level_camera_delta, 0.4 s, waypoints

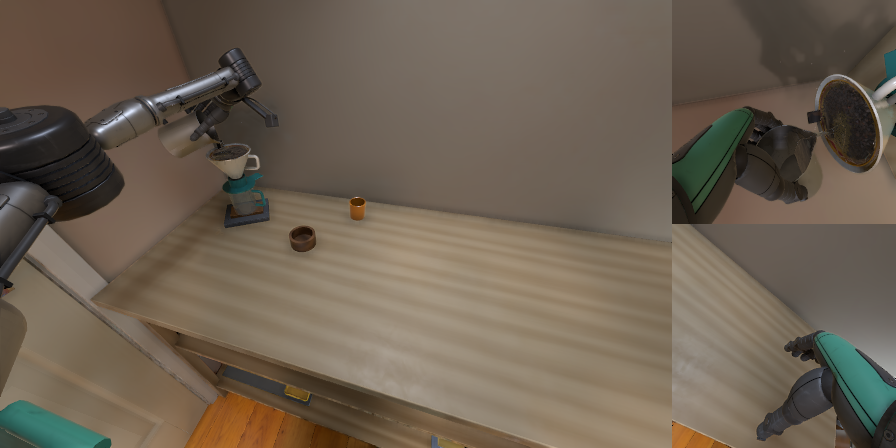R 498 247 91, 0 100 0, 26 0 96, 96, tips 15 -12 123, 21 106 124, 4 106 125, -13 107 122, -28 104 102. L -347 199 622, -80 59 -12, 16 1 -99, 71, tips 16 -2 126, 22 -88 126, 4 -89 126, -12 -86 121, -27 -88 109. Base. Head 15 33. Camera 479, -2 64 77, 100 4 0

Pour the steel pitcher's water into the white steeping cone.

R500500499 L494496498505500472485t497478500i499519499m500511499r500500500l500499499 B500500500
